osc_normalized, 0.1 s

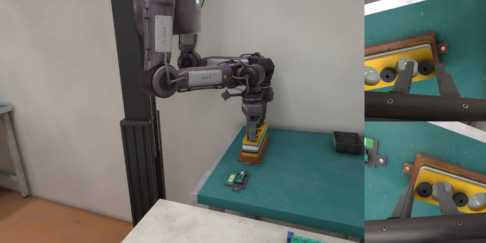R 317 -72 94, 0 0 -100, -17 99 0, 36. L 362 128 95, 0 1 -100, 50 87 0, 36. Base. Camera 278 -992 446, -21 93 -31, 98 20 -5

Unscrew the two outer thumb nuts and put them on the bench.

[-0.004, -0.002, -0.012, 0.000, 0.000, 0.000, 0.35, 0.000, 0.001, -0.013, 0.000, 0.000, 0.000, 0.34, 0.000, 0.000, 0.000]
